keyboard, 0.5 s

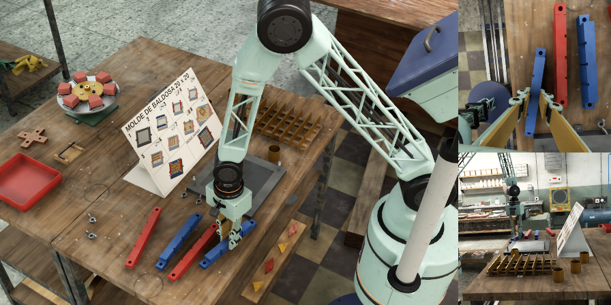R -5 1372 1066, 0 100 0, -73 0 68, 25. Base. Camera 1403, 0 68 73, 100 0 0

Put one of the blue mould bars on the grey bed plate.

> d3 r30 w4 e3 x14
